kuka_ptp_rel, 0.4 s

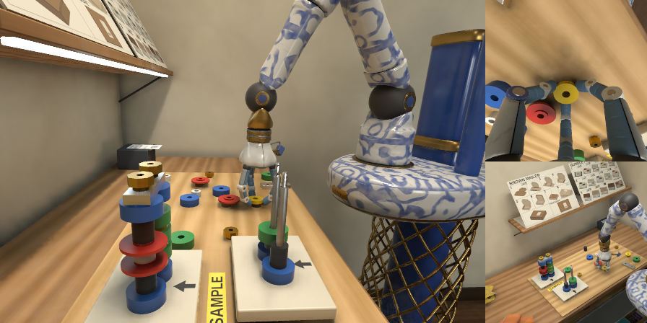R joints -7 31 -14 124 15 26 -104, 432 -30 30, 0 0 -100, 7 100 0, 33, tips 0 -25 146, 21 13 146, -22 12 146. Torso joints 525. Base. Camera 713 600 300, -35 -91 -25, -94 35 4

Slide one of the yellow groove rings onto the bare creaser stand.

PTP_REL {A1 -3.52, A2 -5.30, A3 -2.48, A4 -0.63, A5 -2.81, A6 5.88, A7 4.30}
GRIP(18.5)
